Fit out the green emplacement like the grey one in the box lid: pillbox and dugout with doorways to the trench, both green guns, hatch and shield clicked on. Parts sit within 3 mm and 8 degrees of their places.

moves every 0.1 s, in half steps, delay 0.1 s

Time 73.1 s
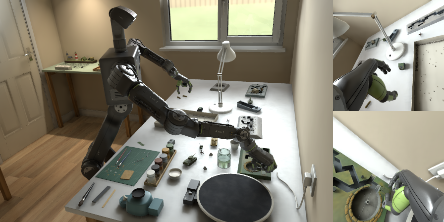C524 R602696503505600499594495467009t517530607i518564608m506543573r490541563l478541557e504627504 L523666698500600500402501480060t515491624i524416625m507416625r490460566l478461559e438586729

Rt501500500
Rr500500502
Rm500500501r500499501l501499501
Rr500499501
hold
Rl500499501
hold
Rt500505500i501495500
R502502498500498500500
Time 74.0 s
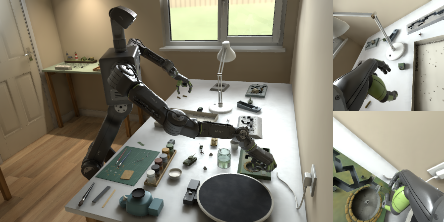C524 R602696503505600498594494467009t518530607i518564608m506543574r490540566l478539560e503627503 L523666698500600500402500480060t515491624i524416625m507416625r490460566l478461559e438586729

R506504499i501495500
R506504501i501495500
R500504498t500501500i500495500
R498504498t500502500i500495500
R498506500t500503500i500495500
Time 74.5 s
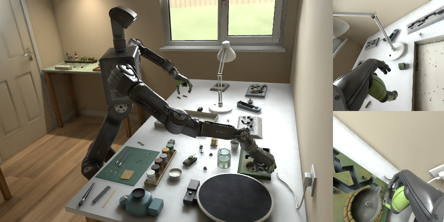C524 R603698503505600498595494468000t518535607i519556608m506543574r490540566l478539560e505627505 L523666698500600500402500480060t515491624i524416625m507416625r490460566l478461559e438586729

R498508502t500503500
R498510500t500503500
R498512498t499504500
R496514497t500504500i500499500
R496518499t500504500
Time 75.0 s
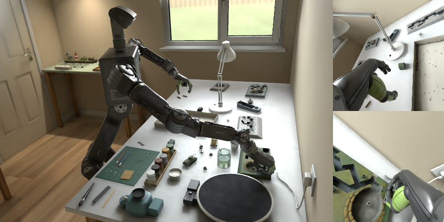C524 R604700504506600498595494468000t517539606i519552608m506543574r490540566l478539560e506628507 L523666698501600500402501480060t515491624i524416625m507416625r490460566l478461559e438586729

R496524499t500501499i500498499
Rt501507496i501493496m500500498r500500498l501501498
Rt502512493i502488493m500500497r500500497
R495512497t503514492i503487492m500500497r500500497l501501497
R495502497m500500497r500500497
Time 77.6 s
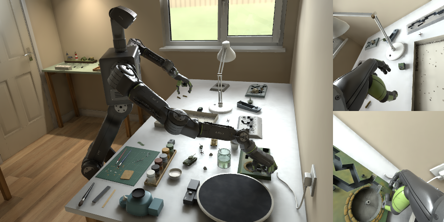C524 R603699503505600498595494468010t517529607i517565608m507544574r490540566l479539560e505628505 L523666698500600500402500480060t515491624i524416625m507416625r490460566l478461559e438586729

hold
hold
Rt500504500i500495500
hold
Rt500504500i500495500
Ri501495500
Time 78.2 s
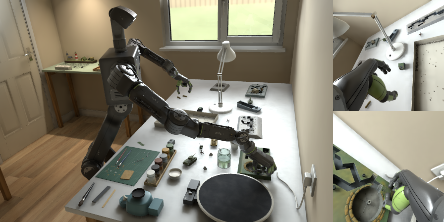C524 R603700503505600498595494468007t517531606i518562608m507544574r490540566l479539560e505628506 L523666698500600500402501480060t515491624i524416625m507416625r490460566l478461559e438586729

Rt500502500i500495500
Rt500499499i500498498
Rt501502498i501496497m500500497r500500497l500500498
Rt501503498l501500497
Rt501505498i501495498m500500497r500500497
R498494500t500504498m500500497r500500497l501501497
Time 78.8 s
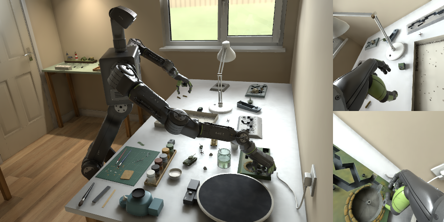C524 R603700503505600498595494468004t518533606i518559608m507544572r490540564l479539558e505628506 L523666698500600500402500480060t515491624i524416625m507416625r490460566l478461559e439586729

R498488500m500500497
R498484498m500500497r500500497l500500498
R498486500m500500497r500500497l500500498
R498490500
Rm500500497r499501498l500501498
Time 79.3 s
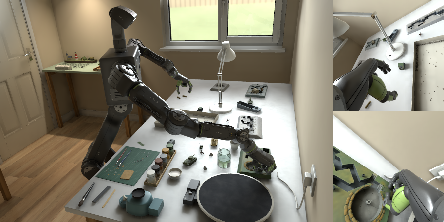C524 R603698503505600498595494468004t518533606i518559608m507544567r491540559l479540554e504628505 L523666698500600500402500480060t515491624i524416625m507416625r490460566l478461559e438586729

hold
hold
Rm500501498r500501498l500501499
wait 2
R498500500
R498504500
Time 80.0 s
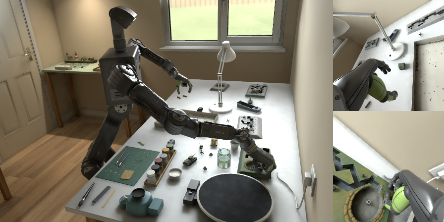C524 R603697503505600498595494468004t518533606i518559609m507545563r490542556l478542551e504627505 L523666698500600500402500480060t515491624i524416625m507416625r490460566l478461559e438586729

R498506500
hold
R498500500
R498500500
hold
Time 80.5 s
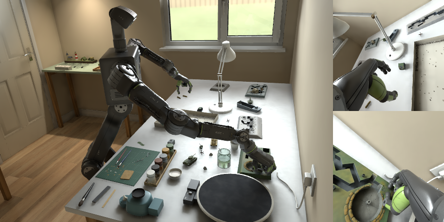C524 R603699503505600498595494468004t518533606i518559609m507545563r490542556l478542551e504628505 L523666698500600500402500480060t515491624i524416625m507416625r490460566l478461559e438586729

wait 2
Rt500502499i500497499r500501500 Lt500495500i500505500m500505500
Rt501500500i500499500r500500499
Rt500498500i500502500r500499500 Lt500495500i500505500
Rt500495500i500505500r500499500 Lt500488499i499505499m500505499r500500499l501500499
Ri499507499m500499503r500499502l500499501 Lt500499500i500501500m500501500r500500501l501500500
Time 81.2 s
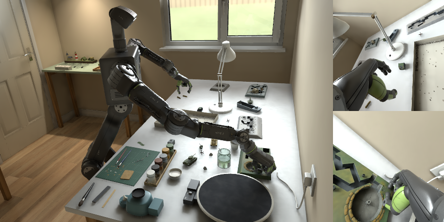C524 R603699503505600498595494468005t518532607i518559609m507545563r490542556l478542551e505628506 L523666698500600500402500480051t515486624i524421626m507421625r490460566l478461559e438586729

Rm500499506r500499504l500499504 Lr500500501
Rr500499507l500499503 Ll500500501
Rm499500506l501498503
R498488500m499500506l501498503 L498498487500502500500
R498470500r500500502l501499503 L499498465500504500500
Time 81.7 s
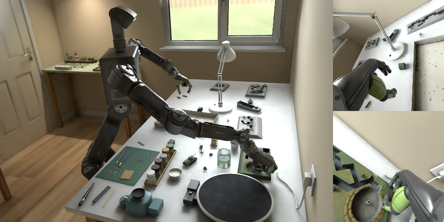C524 R603699503505600498595494468012t518528607i517566608m506544569r490540563l478540555e505628506 L523666698500600500402500480048t515485624i524422625m507422625r490460566l479461560e438586729

R498452498m500500502r500500502 L498498438500508500500
R498440498m500500501r500500502l500500502 L496496416500512500500
R490428498500498500500 L497496402500514500500
R476416497 L498498398500516500500
R450422494502496502500e460472433 L496498395500516500500
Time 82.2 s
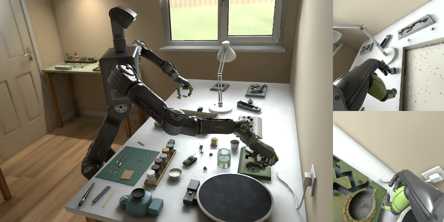C524 R602686503506600498595494469012t518528607i517566608m506544574r490540566l479538559e502624498 L523666680500600500401500488048t515485624i524422625m507422625r490460566l479461560e448590729

R422446493502494502500e442474423 L496498395500514500500
R402468491502494502500 L497498393500516500500
R394480491501494504500 L497498393500516500500e595544464
R394484491501492504500 L498498396500514500500e596542456
R394486491501492504500 L498498396500516500500e595544443
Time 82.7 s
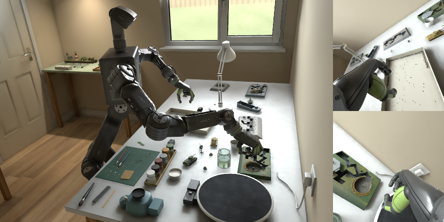C524 R581672501504600498596495473012t518528607i517566608m506544574r490540566l479538559e485618478 L522666651500600500400500503048t515485624i524422625m507422625r490460566l479461560e470602723

R394486491502492502500 L496500395500516500500e592542435
R396486492502492502500 L498500398500514500500
R394486491501492504500 L498498398500514500500
R393486493503492505500 L496498397498516500500
R397486494503494505500 L496498397498516500500e565524411
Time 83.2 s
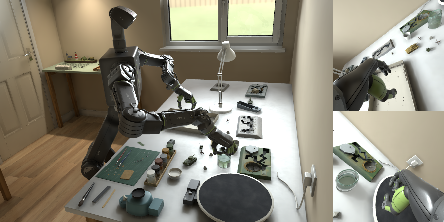C524 R553668499503600498598497480012t518528607i517566608m506544574r490540566l479538559e463603465 L522666622500600500401500517048t515485624i524422625m507422625r490460566l479461560e495614704

R404486493502494502500 L498498398500516500500e559518406
R418488494502494502500 L498498398500516500500e550516404
R440490496502496502500 L498498398498516500500e541512404
R465492499 L498498400498514498500
R483496503500498502500 L498498400500514498500
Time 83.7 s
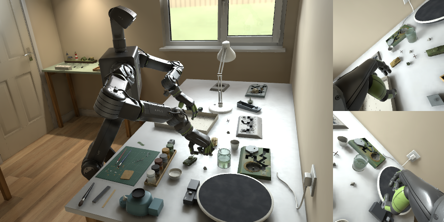C524 R530665497501600500599499485012t518528607i517566608m506544574r490540566l479538559e449582461 L522666593500600500405500532048t515485624i524422625m507422625r490460566l479461560e510619678

L497498402500516500500
L498498406498514500500e515498415
R500498502 L497498422498512500500
L497498444498508500500
L498498469498504500500
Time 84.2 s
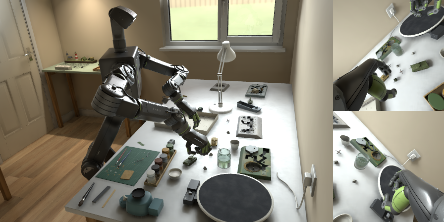C524 R528665497500600500599500486012t518528607i517566608m506544574r490540566l479538559e448581461 L521666568500600500410500543048t515485624i524422625m507422625r490460566l479461560e515620654

hold
L498496502
hold
L498498502
hold
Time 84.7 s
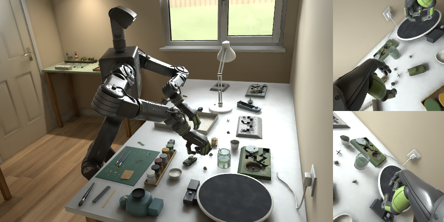C524 R528665497500600500599500486012t518528607i517566608m506544574r490540566l479538559e448581461 L521666562500600500411500546048t515485624i524422625m507422625r490460566l479461560e515621650

hold
hold
L495498503
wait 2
L500498502
B499501500
B494507500
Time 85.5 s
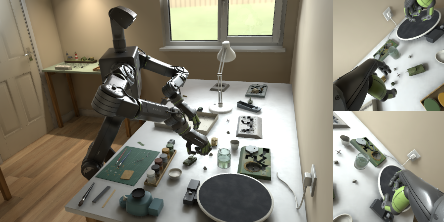C524 R528665497500600500599500486012t518528607i517566608m506544574r490540566l479538559e448581461 L521666562500600500411500546048t515485624i524422625m507422625r490460566l479461560e515621650

B484517500
B474528500
B467536501
B464540501
B466538501
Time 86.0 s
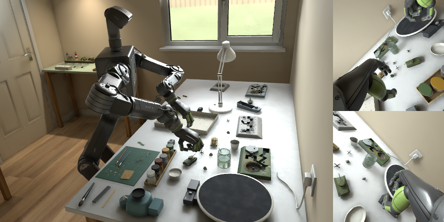C524 R518665507500600500599500486012t518528607i517566608m506544574r490540566l479538559e438580472 L511666573500600500411500546048t515485624i524422625m507422625r490460566l479461560e504621662

B472532500
B481521500
B492509500
hold
hold
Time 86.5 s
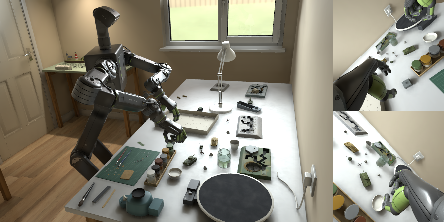C524 R503665523501600499599499486012t518528607i517566608m506544574r490540566l479538559e425581486 L496665589501600499411501546048t515485624i524422625m507422625r490460566l479461560e491621675

hold
hold
hold
hold
hold
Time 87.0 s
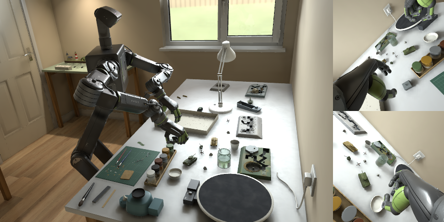C524 R505665522500600500599500486012t518528607i517566608m506544574r490540566l479538559e425581486 L497666587500600500411500546048t515485624i524422625m507422625r490460566l479461560e491621675

hold
hold
L496516499
L495534497
L495550495
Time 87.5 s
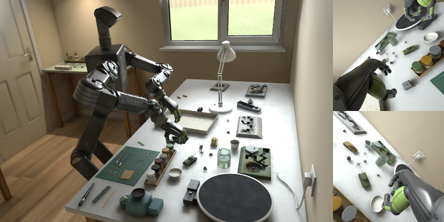C524 R505666522500600500599500486012t518528607i517566608m506544574r490540566l479538559e425581486 L497666587500600500411500546048t515485624i524422625m507422625r490460566l479461560e491622675

L495562493500502500500
L493566493e485526491
L493560493e486522489
L495546493
L496532497
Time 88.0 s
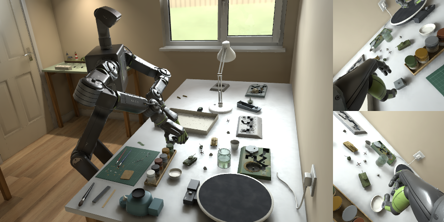C524 R505665522500600500599500486012t518528607i517566608m506544574r490540566l479538559e425581486 L496684585500600500411500546048t515485624i524422625m507422625r490460566l479461560e487629673

L498516500
hold
L498498502
hold
hold
hold
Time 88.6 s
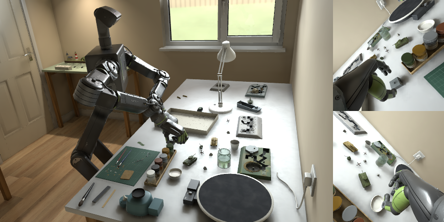C524 R505665522500600500599500486012t518528607i517566608m506544574r490540566l479538559e425581486 L496688584500600500411500546048t515485624i524422625m507422625r490460566l479461560e485631672

hold
hold
hold
L500496502
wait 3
L499510504500502500500
L499524504
L499532504
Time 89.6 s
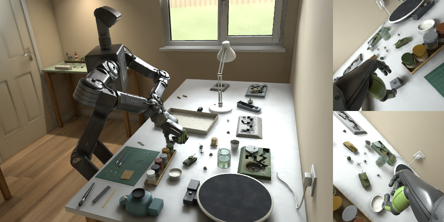C524 R505665522500600500599500486012t518528607i517566608m506544574r490540566l479538559e425581486 L496688584500600500411500547048t515485624i524422625m507422625r490460566l479461560e485631673

L497530504498502500500
L499524504
L497518504
L498510502
hold
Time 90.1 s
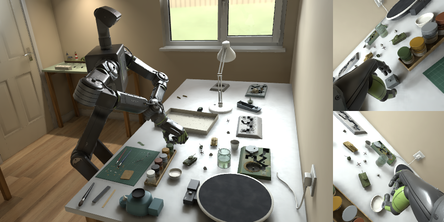C524 R505665522500600500599500486012t518528607i517566608m506544574r490540566l479538559e425581486 L496697585500600500412500548048t515485624i524422625m507422625r490460566l479461560e483635673

hold
hold
Lt500495500i500505500m500505500
hold
Lt500495500i500505500m500505500
Lt500496500i500505500m500505500
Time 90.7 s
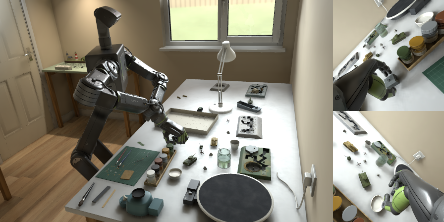C524 R505665522500600500599500486012t518528607i517566608m506544574r490540566l479538559e425581486 L496697584500600500412500548040t515481624i524426625m507426625r490460566l479461560e482635673

Lt500496500i500505500m500505500
Lt500496500i500506500m500505500
Lt500496500i500506500m500505500
Lt500496500i500506500m500505500
Lt500496500i500506500m500505500
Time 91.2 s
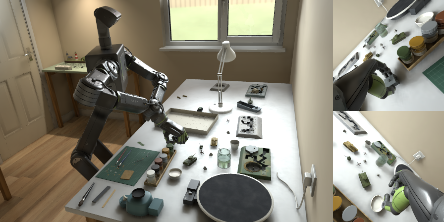C524 R505665522500600500599500486012t518528607i517566608m506544574r490540566l479538559e425581486 L496697584500600500412500548028t515476624i524434626m507433625r490460566l479461560e482635673

Lt499500500i500502500m500501500
Lt500494499i499503499m500502499r500500499l500500499
Lt501487497i499505498m499504498r500500497l500500497
Lt502484496i499507498m499506498l501500497
Li499507498m499506498r500500497
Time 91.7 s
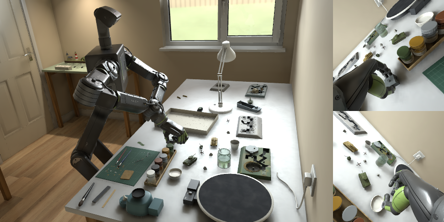C524 R505665522500600500599500486012t518528607i517566608m506544574r490540566l479538559e425581486 L496697584500600500412500548024t515475625i524436626m506436625r490460565l479461559e482635673

L500488502t501485496i499509497m500507497r500500497l501499497e507490495
L500468502r500500497e513482496
L498444502r500500497l500500498e516478499
L498426502i499508498r500500497l500500498e520472500
L500412508500498498500e524464503
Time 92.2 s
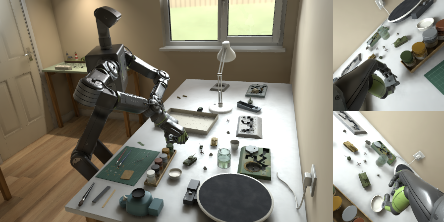C524 R505666522500600500599500486012t518528607i517566608m506544574r490540566l479538559e425581486 L496689584500600499412500548023t515474624i524437625m506436625r491460560l479460554e485632673

L504402519500496500500t502485496r500499497l500499498e524458511
L512414543500492500500
L520442573500488500500
L526470595500484500500r499499499l500499499
L528488604500482500500e493484586
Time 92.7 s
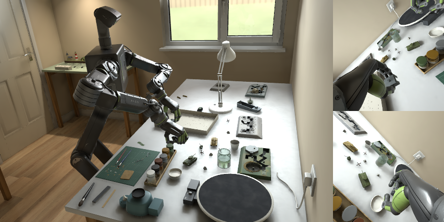C524 R505665522500600500599500486012t518528607i517566608m506544574r490540566l479538559e425581486 L500669596501600499409501541023t515474624i524437626m506436625r491459557l479459552e490622682

L528496605502482500500e486484589
L528498605502482500500r500498499e479486587
L528500604500482500500e470484588
L530500604500482500500e465482585
L530498606500482500500e461478582
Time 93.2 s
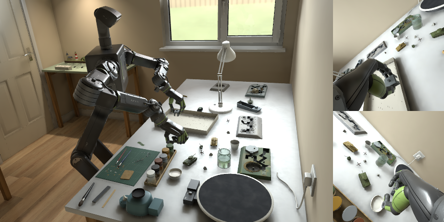C524 R505665522500600500599500486012t518528607i517566608m506544574r490540566l479538559e425581486 L508668622501600500404501526023t515474624i524437626m506436625r490457556l478458551e485618707

L528498605500482500500e459476575
L528498605500482500500
L528498605500482500500
L528500605502480500500
L528500604502482500500
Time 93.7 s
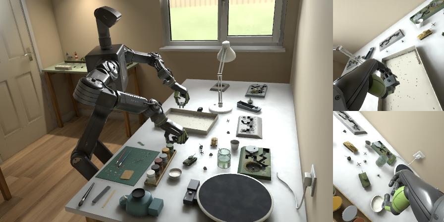C524 R505665522500600500599500486012t518528607i517566608m506544574r490540566l479538559e425581486 L517668654500600500400501507023t515474624i524437626m506436625r490457556l478458551e472612729

L530498604500482500500e451470549
L530498606500482500500e453468544
L528498605500482500500e454474538
L528498605500482500500e457478530
L528498605500480500500e462480525
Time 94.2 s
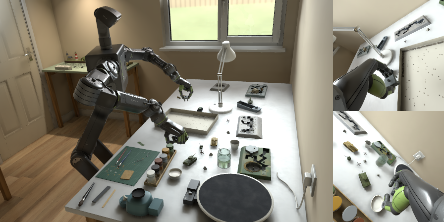C524 R505666522500600500599500486012t518528607i517566608m506544574r490540566l479538559e425581486 L526668683500600500401500490023t515474624i524437626m506436625r490457556l478458551e458605742

L528498604500480498500e467482520
L528498604500482498500
L530498604500482500500
L528498604500482500500
L528498604502482500500
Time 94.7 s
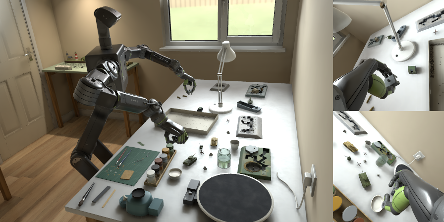C524 R505665522500600500599500486012t518528607i517566608m506544574r490540566l479538559e425581486 L535668711500600499404500472023t515474624i524437626m506436625r490457556l478458551e450600747

L528498605502482500500
L528498604500482498500
L528498604500482498500e504494499
L528498604500482500500e515494495
L527498599500482500500
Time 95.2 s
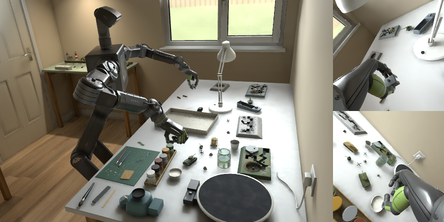C524 R505665522500600499599500486012t518528607i517566608m506544574r490540566l479538559e425581486 L543668737500600500409500458023t515474624i524437626m506436625r490457556l478458551e448599748

L526498595502482498500t503485496i498509497m500506498
L523496580502486498500
L515496558500490500500
L507496534500494498500
L502496513502496498500
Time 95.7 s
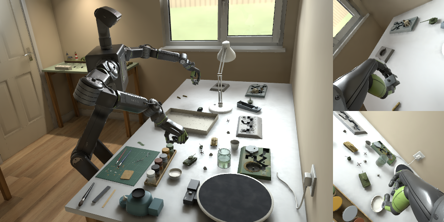C524 R505665522500600499599500486012t518528607i517566608m506544574r490540566l479538559e425581486 L550668762500600499417499445023t516474624i524437626m507436625r490457556l478458551e454600745

L498498502
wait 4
L498498498
hold
L498498498
hold
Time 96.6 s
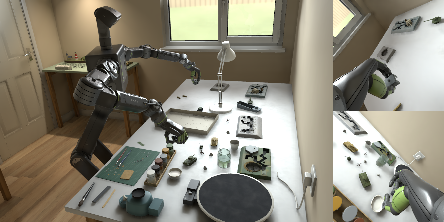C524 R505665522500600499599500486012t518528607i517566608m506544574r490540566l479538559e425581486 L550668762500600500417500444023t516474624i524437626m507436625r490457556l478458551e455600745

Lt501485496m499506498
B499500500
B493501496
B481502489
B468504481
B456505475
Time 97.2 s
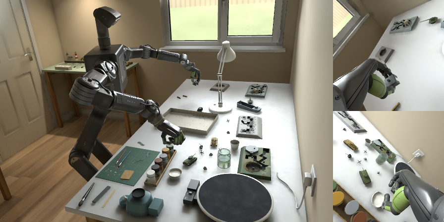C524 R498666521499600500599501484012t518528607i517566608m506544574r490540566l479538559e419581486 L549669759500600500416500446023t516474624i524437626m506436625r490457556l478458551e453600744

B447506471
B442507468
B440508466
B441508466
B446507469
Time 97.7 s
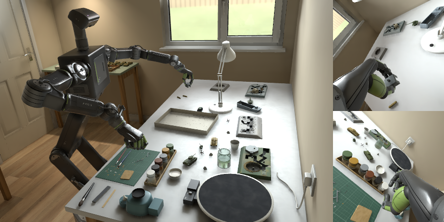C524 R454665515500600500596500472012t518528607i517566608m506544574r490540566l479538559e375580490 L532668746500600500410500456023t516474624i524437626m506436625r490457556l478458551e438600743

B454506474
B464505479
B476503486
B489501493
B499498493
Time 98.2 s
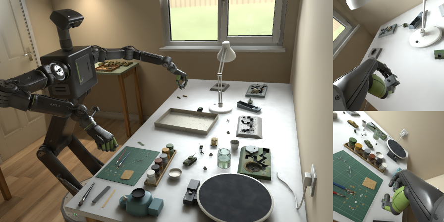C524 R425665514501600499594499465012t518528607i517566608m506544574r490540566l479538559e340581496 L522668739501600500407501463023t516474624i524437626m506436625r490457556l478458551e426601742

Lt500485496 B502494482
B501489466
L495492495500500500500 B500484451
B500481441
B500479434
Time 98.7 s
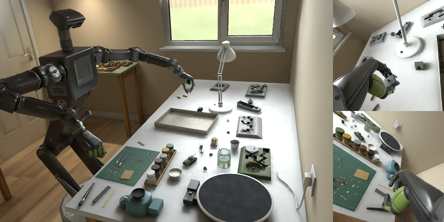C524 R414665504499600499590500456012t518528607i517566608m506544574r490540566l479538559e326581494 L532669718500600500404500473023t515474624i524437625m506436625r490457556l478458551e436600730

B500478431
B500479432
B500481437
B500483446
B500487457
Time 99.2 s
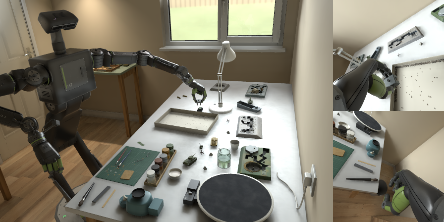C524 R373666480500600500574500433012t518528607i517566608m506544574r490540566l479538559e290581495 L546668653500600500400500500023t515474624i524437625m506436625r490457556l478458551e456601696

B500491471
B500496487
B503500497
B511504497
B520506492
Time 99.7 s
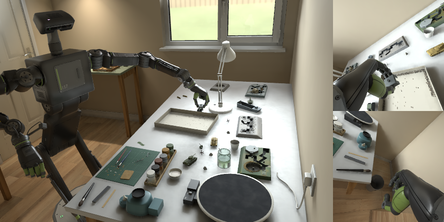C524 R362665476500600500569500428012t518528607i517566608m506544574r490540566l479538559e277581498 L547668637500600500400500507023t515474624i524437625m506436625r490457556l478458551e461601682

Lt502485497 B528508488
B535510486
B542512483
B548513481
B552514479
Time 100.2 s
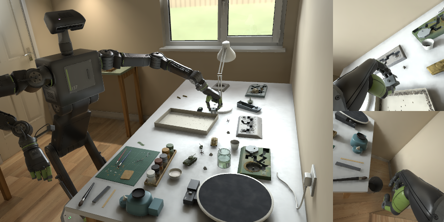C524 R373665469500600499565500424012t518528607i517566608m506544574r490540566l479538559e288581495 L566668619500600500401500513023t515474625i524437625m506436625r490457556l478458551e480601670

B555515478
B557515477
B557515477
B556515477
B553515478
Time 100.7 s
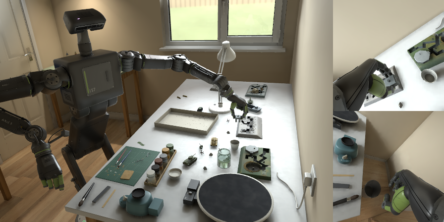C524 R391665455499600500558500419012t518528607i517566608m506544574r490540566l479538559e307581488 L596669587500600500402500521023t515474625i524437625m506436625r490457556l478458551e514601647

B549514479
B544512482
B538511485
Lt503484496 B531509487
B523506490
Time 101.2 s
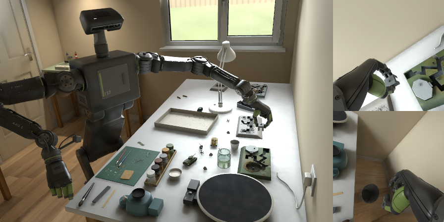C524 R403665443499600500552500415012t518528607i517566608m506544574r490540566l479538559e323580482 L617669561500600500404500528023t515474625i524437625m506436625r490457556l478458551e541600625

B515504494
hold
hold
hold
hold
